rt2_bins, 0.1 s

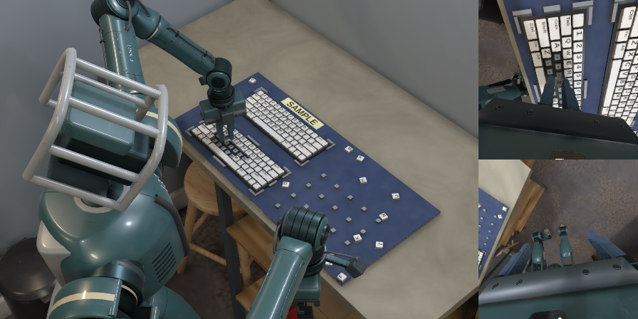R 390 -146 289, 0 0 -100, 0 -100 0, 110. L 192 516 49, 0 -1 -100, 93 36 -1, 15. Base. Camera 385 -846 1395, -8 68 -72, 100 4 -7

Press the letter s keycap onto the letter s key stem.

0 128 128 128 128 128 128 0 123 135 127 128 127 146 228 128 128 128
